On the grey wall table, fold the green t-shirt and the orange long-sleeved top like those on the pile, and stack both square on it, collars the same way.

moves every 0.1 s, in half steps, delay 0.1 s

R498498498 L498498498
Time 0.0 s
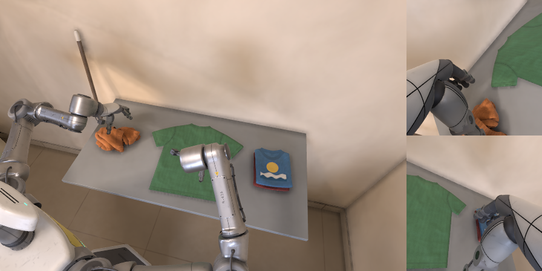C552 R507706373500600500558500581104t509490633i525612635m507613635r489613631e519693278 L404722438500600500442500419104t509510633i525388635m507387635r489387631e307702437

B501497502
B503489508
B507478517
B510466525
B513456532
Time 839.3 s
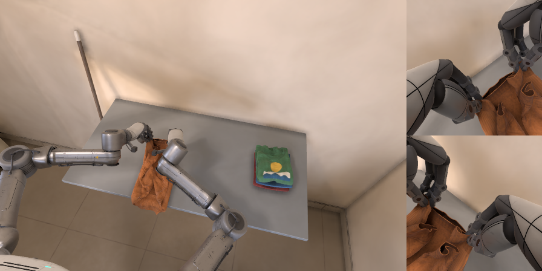C552 R466740423489596527500473596000t519552631i527558636m506559636r489552631e526729321 L436740429521596521459528413000t519451631i525439636m506441634r489445631e328701371

Rt503525486 Lt503474486
Rt502522488i494481491m500488494 L500502498t502476488i497520491m500508496
Rt501515493i498484493m500491495 Lt501484493i498515494m500506497
Rt500507498i499488496m500493497 Lt500492497i497510496m500503498
Rt500507498i497489496 Lt500492497i495509497m500504498r500501500
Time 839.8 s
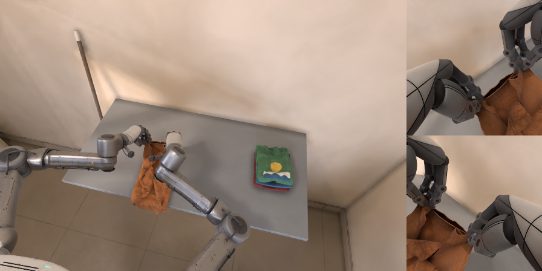C552 R465737418489595530500469595000t519552631i526558636m506559636r489552631e528730319 L435737425523595523460531414000t519451631i528441635m506441635r489445631e325700371

R498496494t500507498 Lt500492497
Rt500508496 Lt500492497
Rt500508496i497488495 Lt500491497
Rt500508496 Lt500491497
Rt500508497 Lt500491497
Rt500508497 Lt500491497
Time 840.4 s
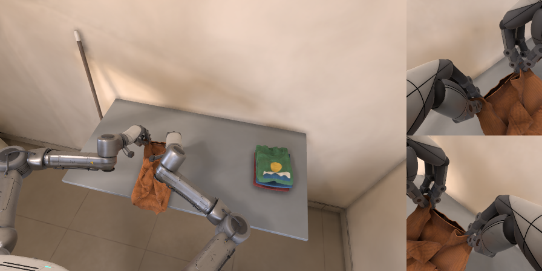C552 R464737418489595530500469595000t519551631i526558636m506559637r489552631e528730319 L435737425523595523460531414000t519451632i526440636m506441635r489446631e325700371

Rt500508497 Lt500491496
Rt500508497 Lt500491496m500505498
Rt500508497 Lt500491496
Rt500508497 Lt500491496
Rt500508497 Lt500491496
Rt500508497e514470503 Lt500491496
Rt500508497e530440502 Lt500491497i497511496
Rt500510496i496488495m500492496e532424504 Lt500491497
Rt500510496e526426504 Lt500490497
R500496498500500500500t501513494i496485494m500491495e518440503 Lt500490496
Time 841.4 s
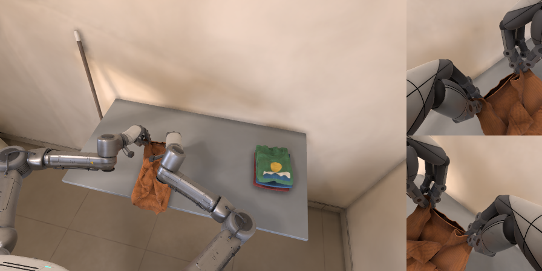C552 R464737418489595531500469595000t519552631i526559636m506559637r489552631e533721319 L435737425523595523460531414000t518451632i525440636m506441635r489446631e325700371

Rt501515493e508468502 Lt500490496r500501500
Rt500511496i497486495m500492496 Lt500490496
Rt500508497i497488496 Lt500490496m500505498
Rt500508496i497488495m500493496 Lt500490496
Rt500509496m500492496 Lt500490496i498512495
Rt500509496 Lt500490496
R497496486502500500500t500509496 L497494488502500500500t500490496
